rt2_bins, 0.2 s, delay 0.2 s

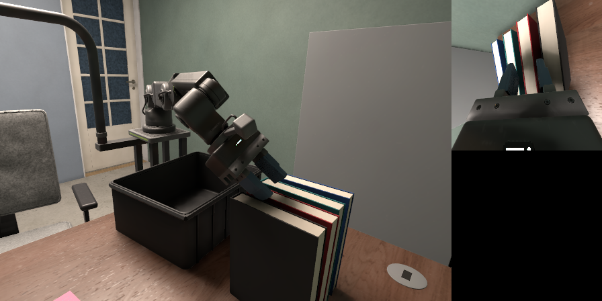R 708 -204 243, 69 36 -63, 4 -88 -47, 35. Camera 945 -549 425, -68 68 -29, 70 71 3

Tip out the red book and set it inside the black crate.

0 128 131 125 106 127 128 159
